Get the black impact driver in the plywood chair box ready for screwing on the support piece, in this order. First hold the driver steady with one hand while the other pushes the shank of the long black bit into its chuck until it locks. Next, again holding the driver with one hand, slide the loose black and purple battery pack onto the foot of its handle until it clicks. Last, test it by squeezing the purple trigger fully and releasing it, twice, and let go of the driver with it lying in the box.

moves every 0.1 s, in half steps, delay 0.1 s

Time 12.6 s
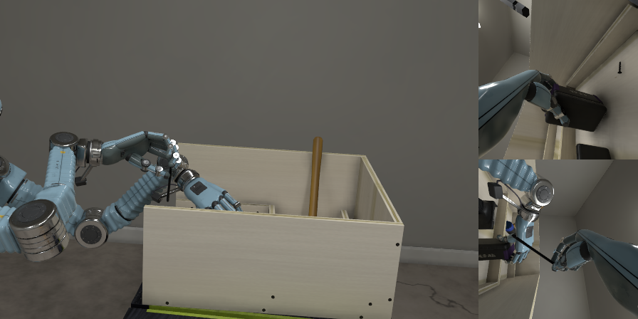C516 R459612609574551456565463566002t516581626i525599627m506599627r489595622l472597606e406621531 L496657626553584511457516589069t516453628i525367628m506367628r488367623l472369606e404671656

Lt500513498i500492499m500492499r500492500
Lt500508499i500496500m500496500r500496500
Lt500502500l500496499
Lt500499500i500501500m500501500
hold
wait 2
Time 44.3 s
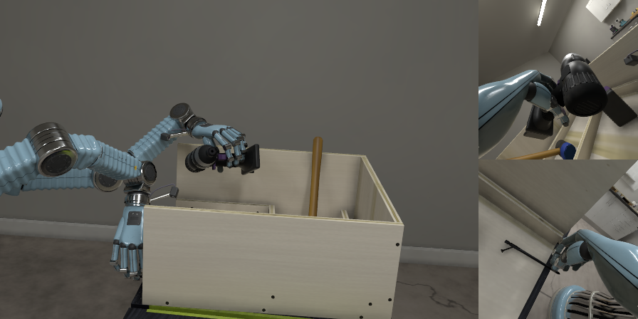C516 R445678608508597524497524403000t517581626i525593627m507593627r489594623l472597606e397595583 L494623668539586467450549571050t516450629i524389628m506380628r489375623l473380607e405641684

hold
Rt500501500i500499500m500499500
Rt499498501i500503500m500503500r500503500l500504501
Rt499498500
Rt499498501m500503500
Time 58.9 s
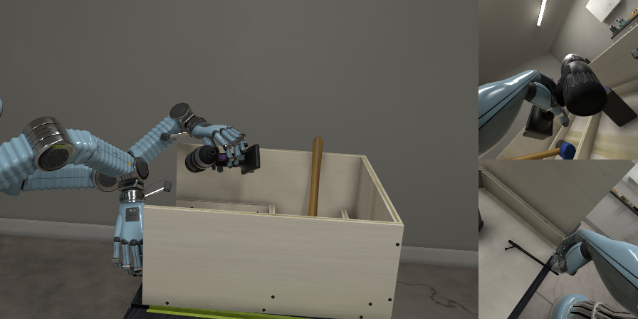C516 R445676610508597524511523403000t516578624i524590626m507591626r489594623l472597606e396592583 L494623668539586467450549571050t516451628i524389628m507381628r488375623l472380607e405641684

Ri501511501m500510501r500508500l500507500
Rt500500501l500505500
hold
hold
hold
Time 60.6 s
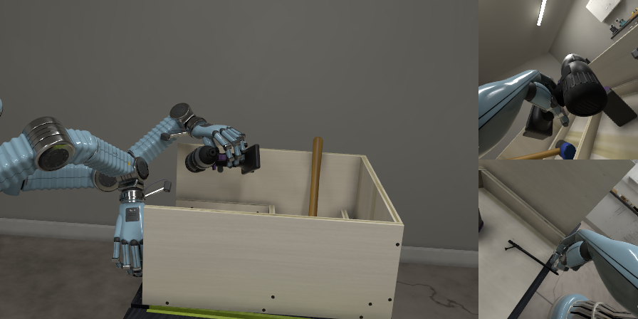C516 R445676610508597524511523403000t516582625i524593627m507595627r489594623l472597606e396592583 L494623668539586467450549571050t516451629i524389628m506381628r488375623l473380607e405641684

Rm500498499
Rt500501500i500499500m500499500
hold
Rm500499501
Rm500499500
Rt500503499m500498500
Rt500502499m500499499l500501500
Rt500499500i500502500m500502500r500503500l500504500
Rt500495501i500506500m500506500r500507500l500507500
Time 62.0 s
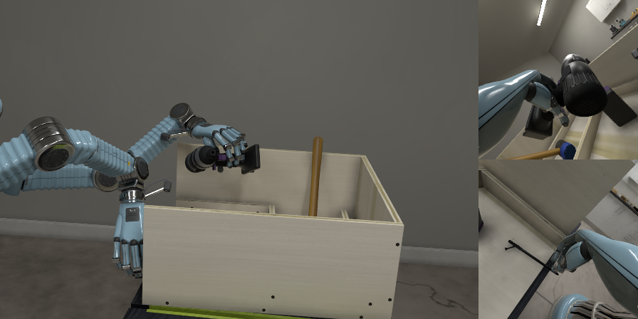C516 R445676610508597524511523403008t516577626i525601628m507602627r489603623l472605606e396592583 L494623668539586467450549571050t516451629i524389628m506381628r488375623l473380607e405641684

hold
Rt500499500
hold
hold
R496500498500502500500
R496504500501504503500 Lt500488499i500505498l500503501
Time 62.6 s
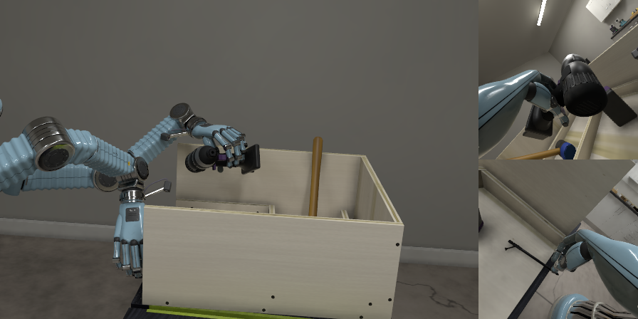C516 R445676610508597524510523403009t516576626i525602628m507602627r489603623l472605606e396592583 L494623668539586467450549571050t516451629i524389628m506381628r488375623l473380607e405641684

R495508502501506503500
R494510504500506500500
R494510504500504500500
R496510503
R499512502
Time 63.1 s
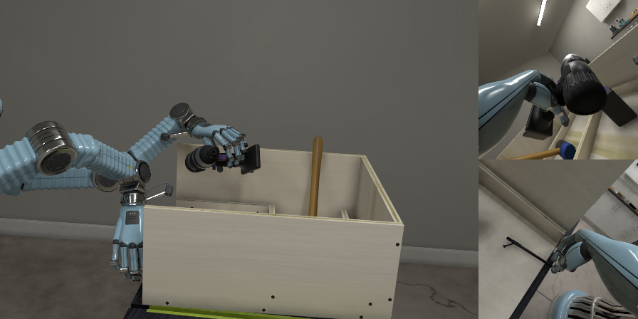C516 R444679611507597524506523403009t516576626i525602628m507602627r489603623l472605606e397595585 L494623668539586468450549571050t517451628i524388628m506380629r488375623l472380607e405641684

R499512502
R499508502
hold
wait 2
Rt501504500i500495500m500495500r500495500l500495500
hold
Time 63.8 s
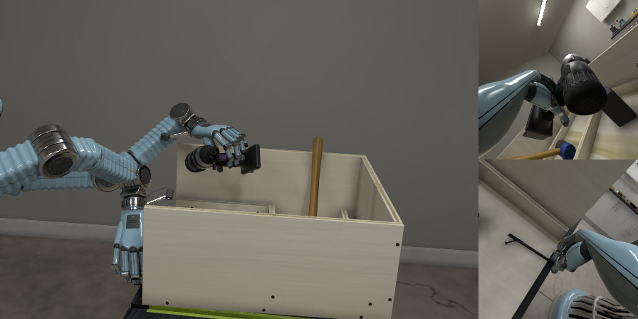C516 R444682612507597524506523403009t516576626i525601628m507602627r489603623l472605606e397597585 L494623668539586467450549571050t517451628i524388628m506380629r488375623l472380607e405641684

Rt500503500i500495500m500495500r500495500l501495500 Lt498488500m500510496l502503501
Rt500501500i500499500m499499500r500494500l501495500
Rt500504499i499499499
Rt501507498i499498499
Rt501508497i499497498m500498499
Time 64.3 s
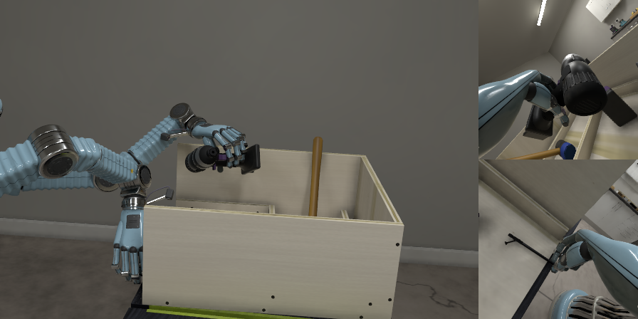C516 R444682612507597524506523403003t516578627i525598628m506598628r489594623l473596606e397597585 L494623668539586467450549571050t516451628i524388628m506380629r488375623l473380607e405641684

Ri500496499
Ri500495499m500497499r500498499l500499500
hold
hold
R497494496l500499500
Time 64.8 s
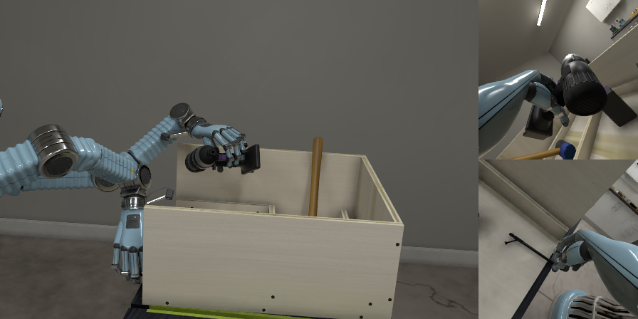C516 R444682612507597524506523403002t516580626i525598628m506598627r489593622l473595606e397597585 L494623668539586467450549571050t516451628i524388628m506380629r488375623l473380607e405641684

R497490496
R497488496
R497488496
R499490497
R499490497
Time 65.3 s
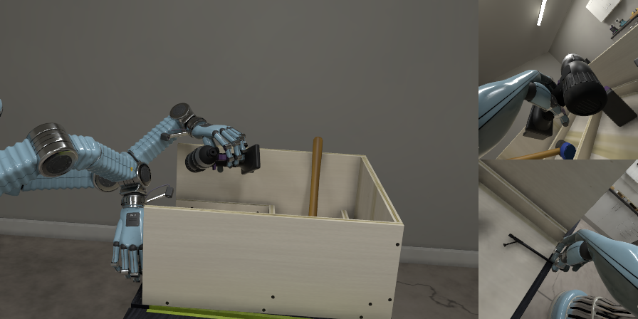C516 R444680611507597524506523403002t516580626i525598628m506598627r489592622l473595606e397596585 L494623668539586467450549571050t516451628i524388628m506380629r488375623l473380607e405641684

hold
R496494498
hold
hold
hold
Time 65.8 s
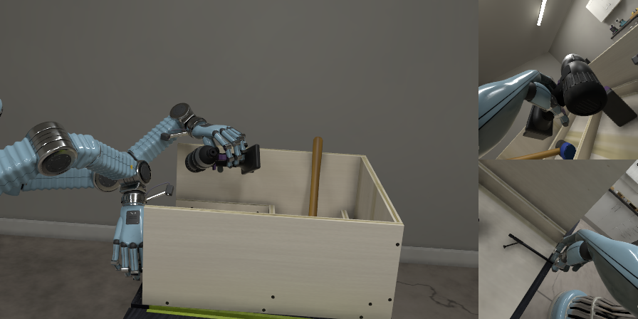C516 R444679611507597524506523403002t516580626i525598628m506598627r489592622l473595606e397595584 L494623668539586467450549571050t516451628i524388628m506380629r488375623l473380607e405641684

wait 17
Ll500502501
Rt500506498i499495498m500497498r500500501
hold
R501494503500494500500
R504488506498486499500
R505480512496480498500
R506478514495474497500
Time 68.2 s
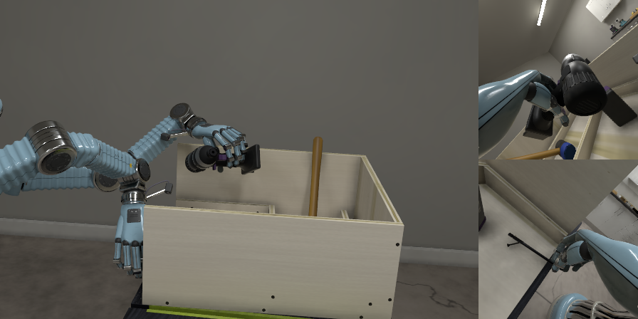C516 R445677612505597523515522404002t516579625i525597627m506598627r489593623l473595606e396594585 L494623668539586467450549571050t516451628i524388628m506380629r488375623l472380607e405641684

R508480515495470496500
R509480518495470497500
R511480519495470497500e499496497
R512482517495470497500e503498490
R513480515493470496500e498494495
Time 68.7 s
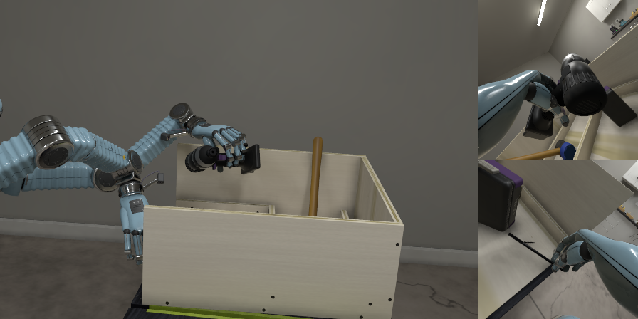C516 R449672617501598518542516411001t516580625i525597627m506598627r489593623l473595606e395592585 L494623669538586467450549571050t516451628i524388628m506380629r488375623l472380607e406641684

R514476516493470496500e492488503
R514474516493470496500
R519474511491472496500t500506499m500497499r500499499
R524470510491472496500
R525462508490470497500
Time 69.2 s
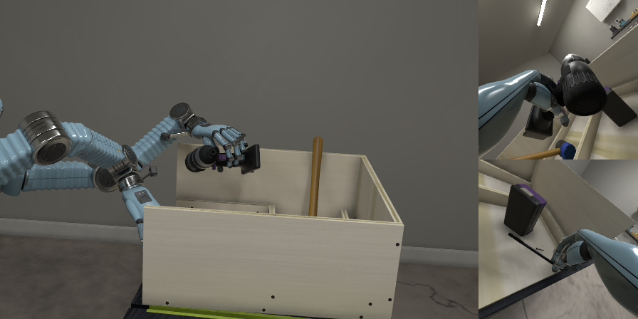C516 R454665621500600509566507425002t516579626i525597627m507598627r489592622l473595606e393589585 L494623669539586467450549571050t516451628i524388628m506380629r488375623l472380607e406641684

R529456505490470497500
R533454501489472495500
R537452493489472495500
R540450491489472495500e494480481
R542446487489474495500
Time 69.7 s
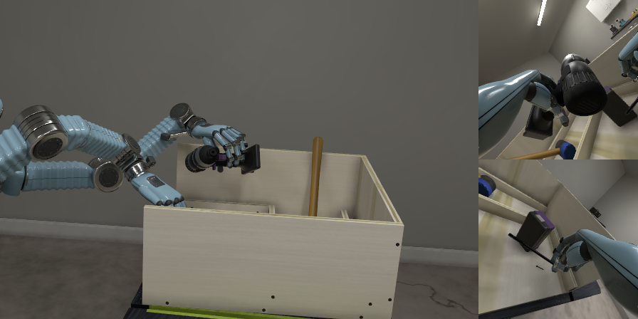C516 R465653620501600498584498446002t516579626i525597627m507598627r489592622l473595606e392584580 L494623668539586467450549571050t516451628i524388628m506380629r488375623l472380607e406641684

R541446484488474497500
R543448481488476497500
R541448480489476495500
R539448479491476496500
R539448479490476497500
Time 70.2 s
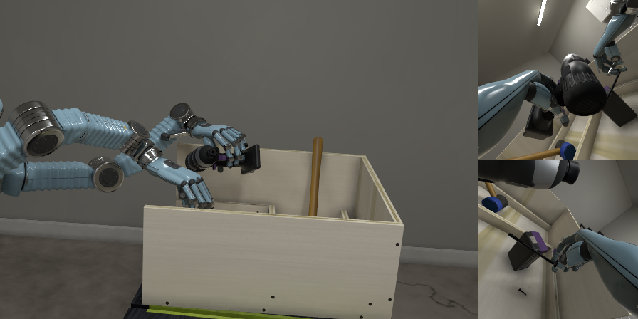C516 R477639615505599488595491469002t516579626i525597627m507598627r489592622l473595606e392581573 L494623669539586467450549571050t516451628i524388628m506380629r488375623l472380607e406641684

R537446478490476497500e498488472
R535446479489474495500e496486471
R533442478490474493500e499488470 Lr500504500l502503500
R532442480491474496500
R528438483491474496500
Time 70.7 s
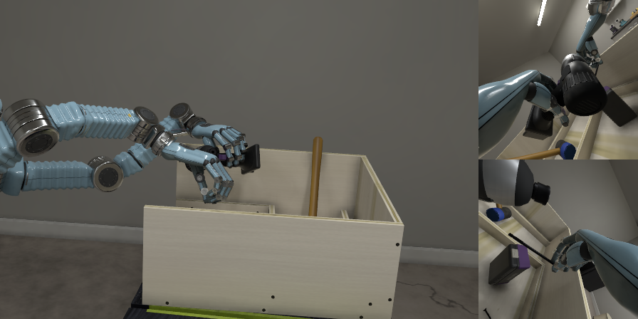C516 R487626610511597480599487491002t516579626i525597627m507598627r489592622l473595606e392579567 L494623668539586467450549571050t516451628i524388628m506380629r488375623l473380607e405641684

R526438484489474495500
R522438486489474495500
R516440490491476496500
R511444492494478495500
R508452493495482496500
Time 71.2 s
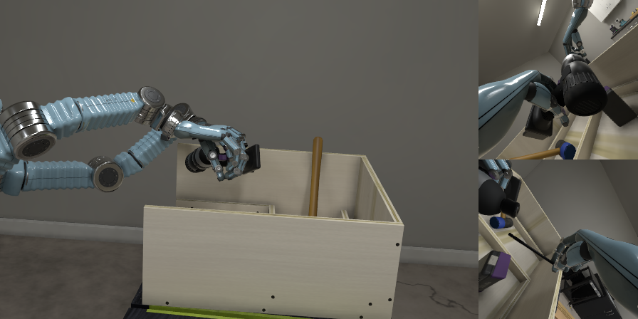C516 R495608606521594474597483519002t516579626i525597627m507598627r488592622l473595606e392579559 L494623668539586467450549571050t516451628i524388628m506380629r488375623l473380607e405641684

R506454496495484496500e496496494
R504456497494482495500e497494496
R501454498494482495500
R501454498495484496500
R500454500495484496500
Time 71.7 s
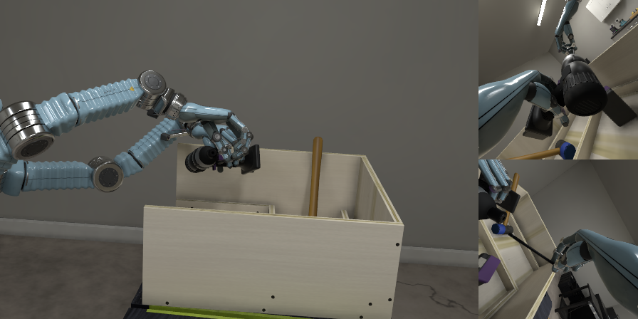C516 R497597605529592473592482535002t516579626i525597627m507598627r488592622l473595606e392578557 L494623668539586468450549571050t516451628i524388628m506380629r488375623l473380607e406641684

R497456501495484496500
R497460501495486496500
R497468501497490496500
R497482501
R498492499500498500500
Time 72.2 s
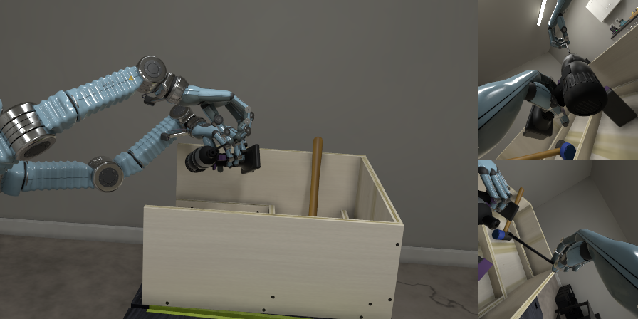C516 R497588606534590474587481546002t516579626i525597627m507598627r488592622l473595606e392579558 L494623668539586468450549571050t516451628i524388628m506380629r488375623l473380607e406641684

hold
hold
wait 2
R495496497 Lt499489500l500503501
hold
hold
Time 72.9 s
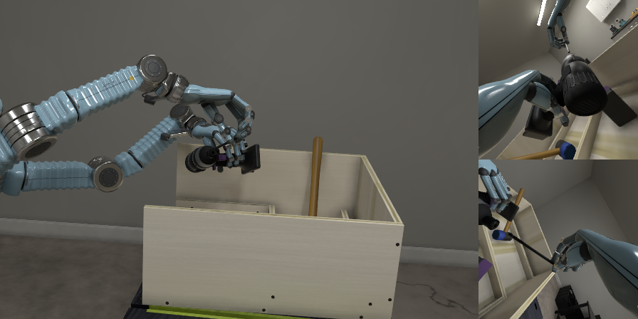C516 R497588606534590474587481546002t516579626i525597627m507598627r488592622l473595606e392579558 L494623668539586467450549571050t516451628i524388628m506381628r488375623l472380607e406641684

hold
R492502507498502499500
R490506515
R491508518497502496500
R492508516
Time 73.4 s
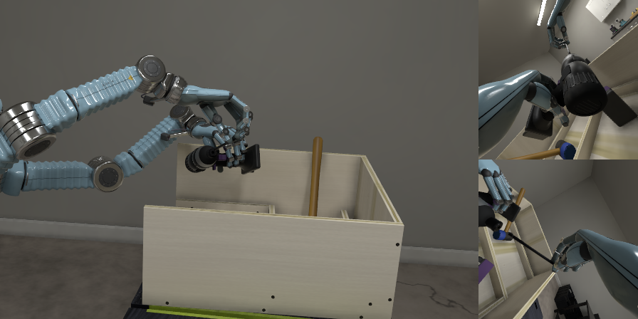C516 R496589609535589472587481545002t516579626i525597627m507598627r488592622l473595606e392579559 L494623668539586467450549571050t516451628i524388628m506381628r488375623l472380607e406641684

R491506514
R489504513
R490502511
R493502510
hold
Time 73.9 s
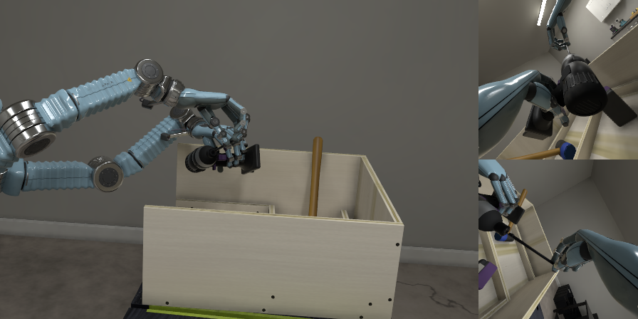C516 R495591612535589472587480545002t516579626i525597627m507598627r488592622l473595606e392578560 L494623668539586467450549571050t516451628i524388628m506381628r488375623l472380607e406641684

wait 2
R496498500
hold
R496498503
R495498502
R495498502
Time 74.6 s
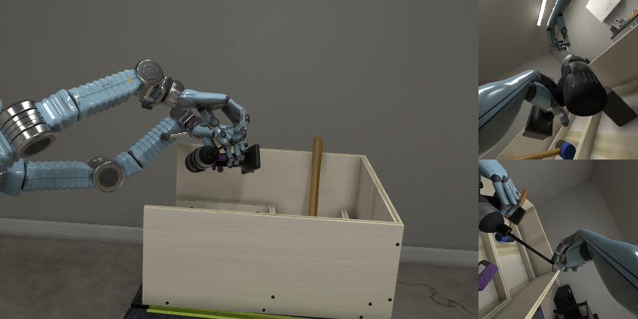C516 R495592613535589472587480545002t516579626i525597627m507598627r488592622l473595606e392578561 L494623668539586467450549571050t516451628i524388628m506381628r488375623l472380607e406641684

R495498502
hold
R495498502
Re495492506
hold
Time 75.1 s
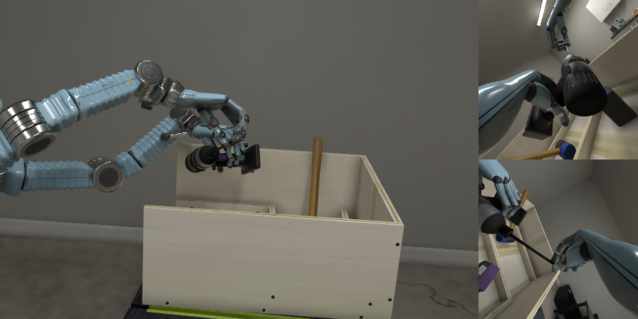C516 R495592614535589472587480545002t516579626i525597627m507598627r488592622l473595606e391578561 L494623668539586467450549571050t516451628i524388628m506381628r488375623l472380607e406641684

hold
hold
Rt501507498m500498500r500500501
hold
R496498498
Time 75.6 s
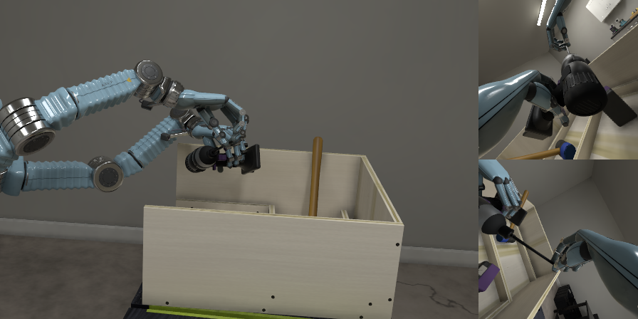C516 R495592614535589471587480545002t516579626i525597627m507598627r488592622l473595606e391577561 L494623668539586467450549571050t516451628i524388628m506381628r488375623l472380607e406641684

R497500501
R496500503
R493500505
R492502507
R492502507
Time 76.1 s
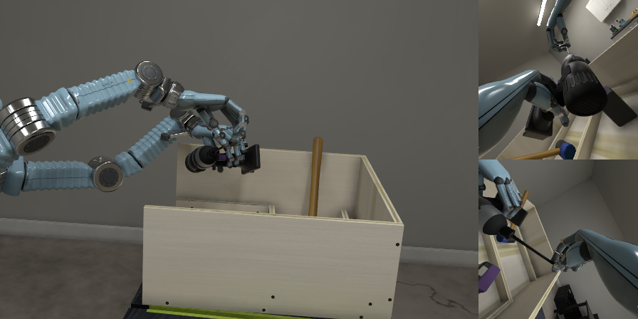C516 R494593615535589471587480545002t516579626i525597627m507598627r488593623l473595606e391577562 L494623668539586467450549571050t516451628i524388628m506381628r488375623l472380607e406641684

R494500508
R495500506
R494500504
hold
hold
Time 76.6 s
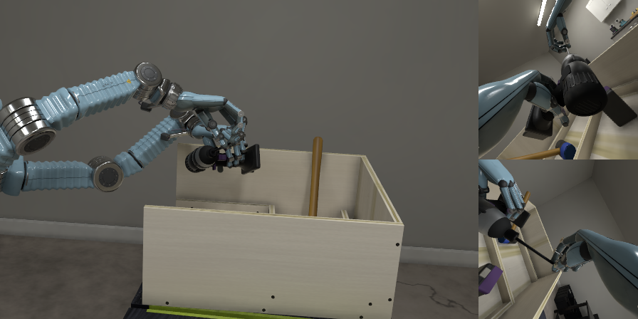C516 R494594617535589471587480545002t516579626i525597627m507598627r488593623l473595606e391577563 L494623668539586467450549571050t516451628i524388628m506381628r488375623l472380607e406641684

hold
Rt500503499i499498500m500499500
Rt500499500i500499500m500499500
Ri500502500m500502500r500502500l500502500
Rt500497500i500504500m500505500r500505500l500505500
Rt500492501i501511500m500508500r500517500l500513501
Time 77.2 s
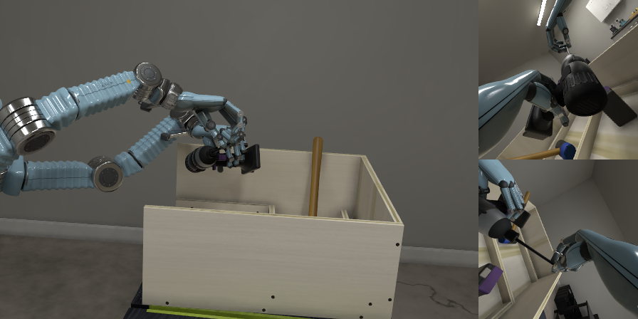C516 R494594617535589472587480545005t516578627i525599627m507599627r488593623l473596606e391577563 L494623668539586467450549571050t516451628i524388628m506381628r488375623l472380607e406641684

Rt500481501i500523499m500516500r500522500l500521502
Rt500470501i500529500m500530500r500529501l500533501
Rt500463499i499532500m500537500r500534500l500540499
Rt500474501i499527500r500524500l501529499
Rt501486500m500517499r500518498
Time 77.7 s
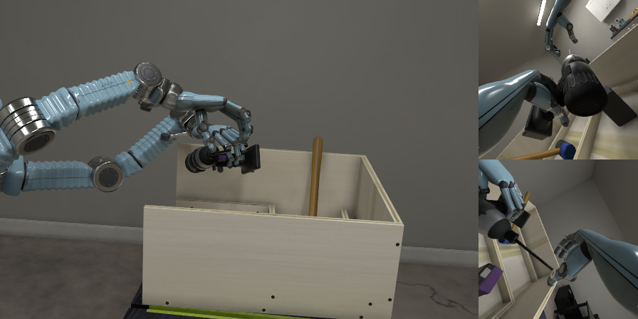C516 R494594617535589472587480545081t516542628i525640628m507640628r488637624l472645608e391577563 L494623668539586468450549571050t516451628i524388628m506381628r488375623l472380607e406641684

Rt500489498r500511498
Rl500503499
Rt500497498
Rt500498500l499503499
hold
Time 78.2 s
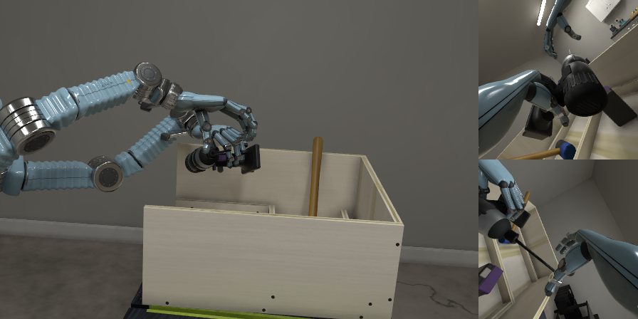C516 R494594617535589472587480545100t516531627i525647627m507647627r488648622l473650606e391577563 L494623668539586468450549571050t516451628i524388628m506381628r488375623l472380607e406641684

Rt500499500
hold
hold
R496496498504500500500t500500499
R496496498512498503500
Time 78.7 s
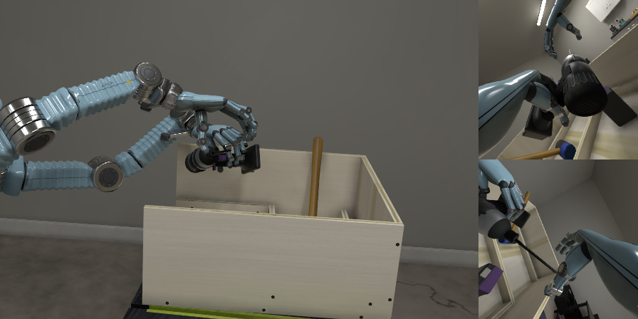C516 R494594617535590473587480545100t516530627i525647627m507647627r488648622l472651606e391577562 L494623669539586468450549571050t516451628i524388628m506381628r488375623l472380607e406641684

R499496497520494505500
R502496496530492508500
R499496497533490510500
R499496497535490510500
R501496498535490510500
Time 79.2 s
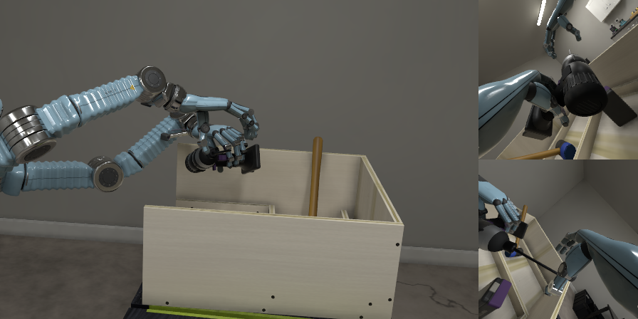C516 R494594618529596500585475546100t516531626i525647627m507647627r488648622l472651606e394581554 L494623668539586468450549571050t516451628i524388628m506381628r488375623l472380607e406641684

R501498498535490510500
R501498498535490510500
R501498498535490510500
R500500500535490510500
R499502502535490510500
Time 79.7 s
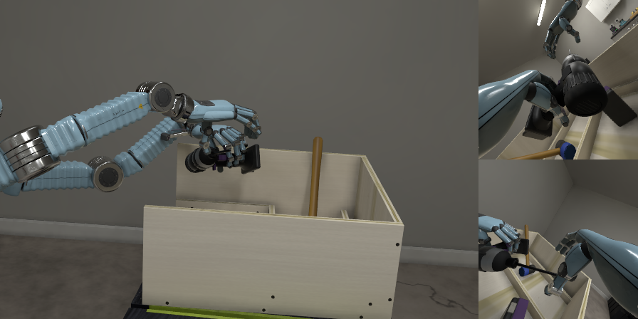C516 R495594620517593533584468544100t516531626i525647627m507647627r488648622l472651606e398589545 L494623668539586468450549571050t516451628i524388628m506381628r488375623l472380607e406641684

R498504504535490510500e514532476
R497504505535490510500
R496506507535490510500
R498508508534490512500
R498506508534490512500
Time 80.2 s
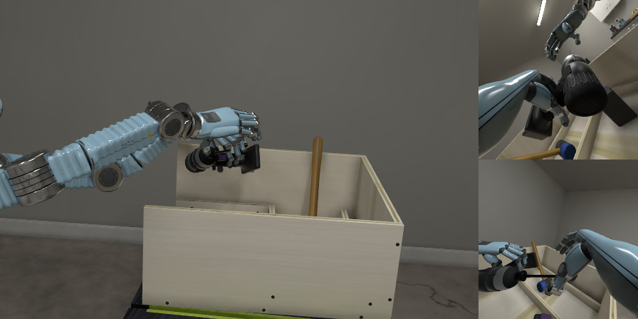C516 R494595624504578563583463541100t516531626i525647627m507647627r488648622l472651606e403600539 L494623668539586468450549571050t516451628i524388628m506381628r488375623l472380607e406641684

R497506510535490510500
R497508510535490510500
R497510510535490510500
R499508511535492510500
R497508512535492510500
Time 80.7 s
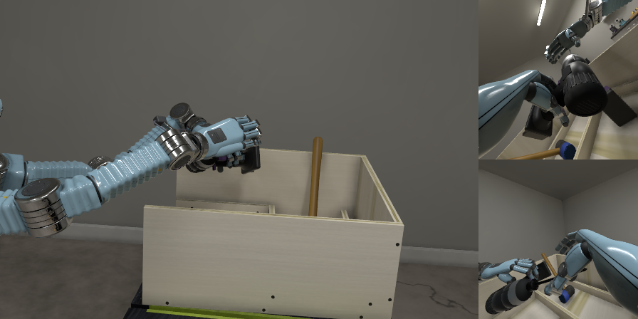C516 R494597627492556583584459536100t516531626i525647627m507647627r488648622l472651606e406611538 L494623668539586468450549571050t516451628i524388628m506381628r488375623l472380607e406641684

R497506510531492509500
R497504505522492506500
R496502503513496504500
hold
R496496500
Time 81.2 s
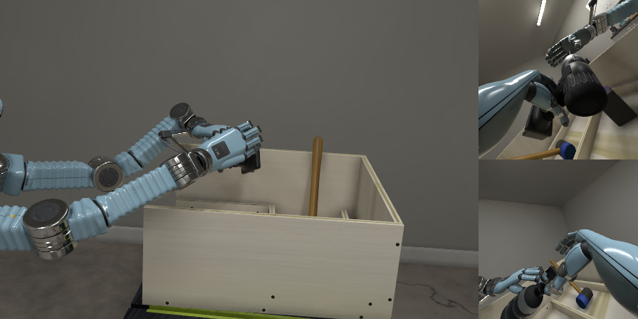C516 R494598630484536592585457532100t516531626i525647627m507647627r488648622l472651606e409624540 L494623668539586468450549571050t516451628i524388628m506381628r488375623l472380607e406641684

Lt500488500i500505499r499504500l502503501
hold
R496502505
R493508514
R490510520
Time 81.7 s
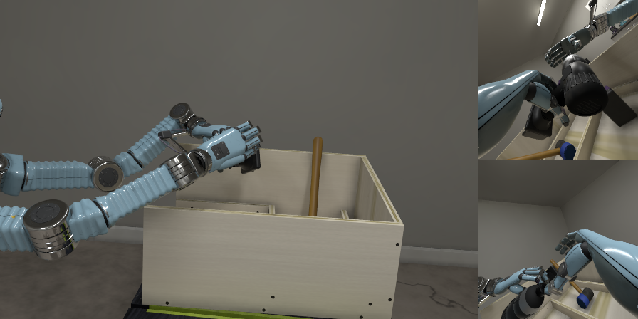C516 R493598631484536592585457532100t516531626i525647627m507647627r488648622l472651606e409624541 L494623668539586468450549571049t517450629i524389629m506381628r487375623l473380607e406641684

R489504517
R489494513
R488486510
R488486507
R483492507
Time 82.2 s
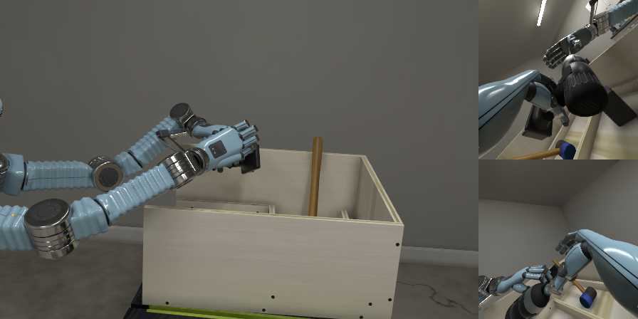C516 R491598635484536592585458532100t516531626i525647627m507647627r488648622l472651606e409623541 L494623669539586467450549571050t516451629i524389629m506381628r487375623l473380607e406641684

R479498506
R477504506
R476506508
R476508508 Lr501504500l500503501
R476510508
